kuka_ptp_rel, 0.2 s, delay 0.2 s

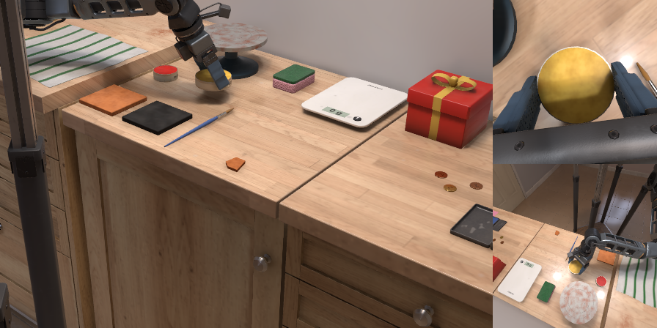R joints 27 69 81 100 129 86 -50, 501 -614 56, 14 -41 -90, -95 -32 0, 81. Torso joints 322. Camera -1097 -489 740, 86 -11 -50, -12 -99 2

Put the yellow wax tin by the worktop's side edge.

PTP_REL {A1 5.99, A2 1.06, A3 -0.45, A4 -5.13, A5 0.13, A6 -1.60, A7 0.21}
GRIP(72.0)
